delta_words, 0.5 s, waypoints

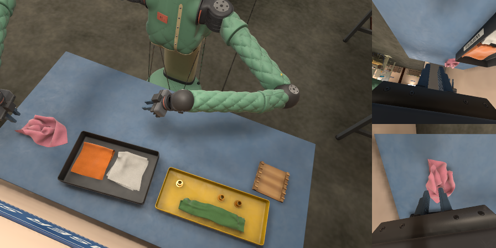R -628 912 458, 0 100 0, 13 0 99, 23. L -90 891 531, -73 64 26, -33 0 -94, 20. Base. Camera 1089, 8 89 45, 100 -9 0

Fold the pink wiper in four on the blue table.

R left 71 down 116 away 8 cw 4 open 9 L left 1 B500500500
